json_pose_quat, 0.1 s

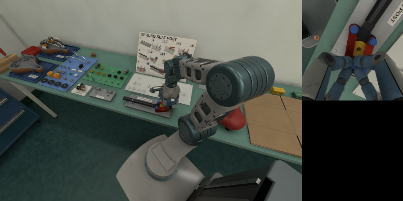R 269 -242 871, 1 0 -100, 33 -95 1, 10, tips 0 -13 157, 15 0 157, 0 16 157, -15 0 157. Camera -4 115 1461, 47 -39 -79, -64 -77 0
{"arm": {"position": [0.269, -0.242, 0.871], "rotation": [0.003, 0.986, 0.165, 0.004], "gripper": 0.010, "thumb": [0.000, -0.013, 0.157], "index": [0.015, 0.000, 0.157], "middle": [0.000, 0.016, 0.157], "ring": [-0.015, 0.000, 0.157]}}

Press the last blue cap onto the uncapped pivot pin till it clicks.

{"arm": {"position": [0.257, -0.241, 0.868], "rotation": [0.000, 0.989, 0.148, 0.001], "gripper": 0.000, "thumb": [0.000, -0.007, 0.154], "index": [0.007, 0.000, 0.152], "middle": [0.000, 0.005, 0.152], "ring": [-0.005, 0.000, 0.153]}}
